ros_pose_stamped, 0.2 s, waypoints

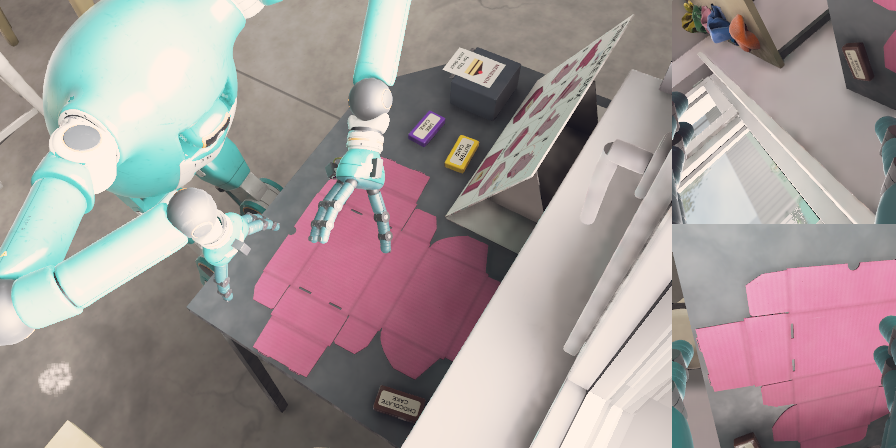R 402 -213 165, 1 22 -98, -1 98 22, 126, tips 0 -75 146, 12 74 147, -12 74 147. L 574 -121 237, 33 -84 -42, 47 54 -70, 126, tips 0 75 145, 12 -74 147, -12 -74 147. Base. Camera 916 -529 1185, -35 38 -86, 84 53 -11
right_pose: {position: {x: 0.4023, y: -0.2126, z: 0.1654}, orientation: {x: -0.005, y: 0.994, z: 0.108, w: 0.003}}
right_gripper: {position: 0.1261}
right_thumb: {thumb_x: 0.0000, thumb_y: -0.0749, thumb_z: 0.1456}
right_index: {index_x: 0.0115, index_y: 0.0737, index_z: 0.1467}
right_middle: {middle_x: -0.0115, middle_y: 0.0737, middle_z: 0.1467}
left_pose: {position: {x: 0.5737, y: -0.1206, z: 0.2368}, orientation: {x: 0.129, y: 0.834, z: -0.464, w: 0.271}}
left_gripper: {position: 0.1261}
left_thumb: {thumb_x: 0.0000, thumb_y: 0.0751, thumb_z: 0.1454}
left_index: {index_x: 0.0115, index_y: -0.0740, index_z: 0.1466}
left_middle: {middle_x: -0.0115, middle_y: -0.0740, middle_z: 0.1466}
base: {forward: 0.0000, left: 0.0000, turn_left: 0.000}

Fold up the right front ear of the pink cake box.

right_pose: {position: {x: 0.4023, y: -0.2129, z: 0.1653}, orientation: {x: -0.004, y: 0.994, z: 0.108, w: 0.004}}
right_index: {index_x: 0.0115, index_y: 0.0736, index_z: 0.1468}
right_middle: {middle_x: -0.0115, middle_y: 0.0736, middle_z: 0.1468}
left_pose: {position: {x: 0.5612, y: -0.1130, z: 0.1955}, orientation: {x: 0.045, y: 0.890, z: -0.415, w: 0.185}}
base: {forward: 0.0000, left: 0.0003, turn_left: 0.000}
